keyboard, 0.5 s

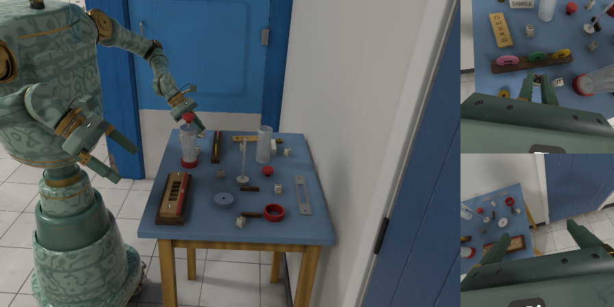R -222 450 712, 77 63 -7, -9 0 -100, 110. L -93 646 1273, 65 71 -28, -40 1 -92, 16. Base. Camera 717, 2 51 86, 100 -3 0

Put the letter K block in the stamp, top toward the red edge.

L> d23 r89 s65 i2 q5 x16
